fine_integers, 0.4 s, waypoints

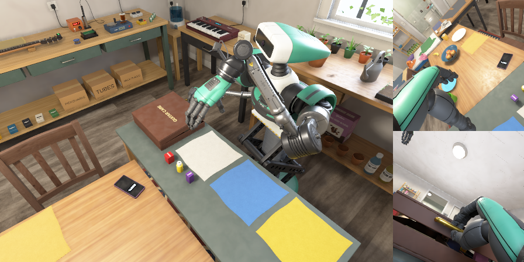R 331 -396 863, 88 33 -33, 33 7 94, 3, tips 15 34 124, 23 53 125, 6 52 125, -10 41 57, -21 40 52. L 534 174 1244, 0 -1 -100, -100 0 0, 96, tips 15 12 123, 21 -106 124, 4 -106 125, -13 -107 122, -28 -104 102. Base. Camera 807 680 1717, -31 -66 -68, -89 46 -4
33144,-39591,86304,12719,17312,12717,310,1494,3447,12382,2339,5328,12487,637,5186,12521,-955,4077,5745,-2143,4047,5236,53445,17352,124407,22177,-22221,89,9600,1506,1202,12308,2107,-10567,12423,400,-10621,12530,-1252,-10690,12154,-2813,-10438,10221,0,0,0

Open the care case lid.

33592,-39614,90067,13164,17849,12219,0,1623,4963,11874,2181,4614,12205,551,4351,12094,-1054,4162,5680,-2139,4132,5067,53378,17359,124437,22180,-22224,95,9600,1506,1202,12308,2107,-10567,12423,400,-10621,12530,-1253,-10690,12154,-2813,-10438,10221,5,7,3
